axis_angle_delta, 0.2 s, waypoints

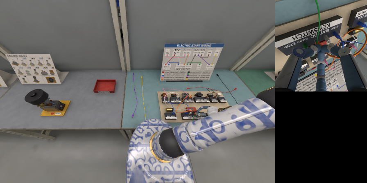R 284 -317 87, 33 38 -86, 56 66 51, 1, tips 0 -8 147, 7 4 143, -8 4 144. Base. Head 0 55. Camera 12 151 769, 57 0 -82, 0 -100 0

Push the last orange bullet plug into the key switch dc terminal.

position: 0.5 0.1 -0.4; gripper: 0.0; thumb: 0.0 0.1 0.0; index: -1.2 -0.4 -0.8; middle: 1.1 -0.2 -0.6
base: 0.0 0.0 0.0
